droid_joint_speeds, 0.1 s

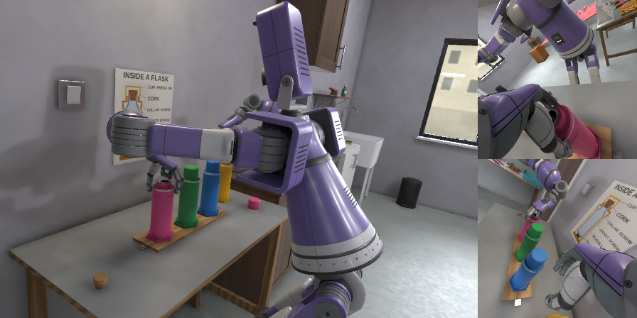R joints 91 73 -47 114 103 -75 -18, 446 -240 296, 0 0 -100, 54 84 0, 47, tips 15 16 124, 24 78 125, 6 78 125, -10 41 66. L joints 117 44 -98 91 128 -85 -95, 438 139 189, 0 0 -100, 74 67 0, 71, tips 14 -3 124, 24 -89 125, 5 -89 125, -10 -42 56. Torso joints 434. Base. Camera -244 869 571, 47 -85 -24, -85 -51 13

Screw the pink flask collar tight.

[0.00, 0.00, 0.00, 0.00, 0.00, 0.00, 0.00, 0.51, 0.000, 0.000, 0.000, 0.000, 0.000, 0.000, 0.000, 0.000, 0.000, 0.000, 0.000, 0.000, 0.00, 0.00, 0.00, 0.00, 0.00, 0.00, 0.00, 0.16, 0.004, 0.017, 0.000, 0.000, -0.013, 0.000, 0.004, -0.017, 0.000, 0.000, 0.005, 0.025, 0.000, 0.000, 0.000, 0.00]
